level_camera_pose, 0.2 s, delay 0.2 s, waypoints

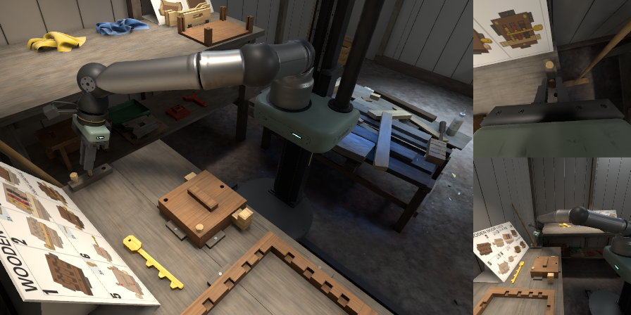R -352 559 594, -25 94 -21, -65 0 76, 15. Base. Camera 622, 4 66 75, 100 -6 0
R412640398475594479435500576015 B500500500

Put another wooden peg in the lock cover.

R430632396476595479434500575000 B500501500
